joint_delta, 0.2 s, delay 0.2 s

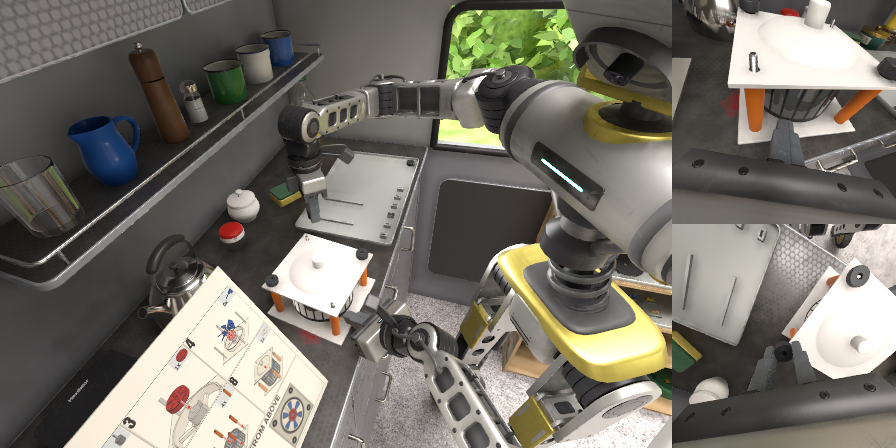R joints 62 60 -58 110 80 -102 -144, 412 -287 1010, 0 0 -100, -15 99 0, 23. L joints 48 27 -95 108 -4 -36 60, 379 -90 880, 48 -72 -50, -83 -55 -1, 0. Torso joints 478. Base. Camera 441 306 1491, -10 -74 -66, -98 20 -8

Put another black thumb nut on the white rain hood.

R534439486446492484301477 L502497491489513496497500 B500500500
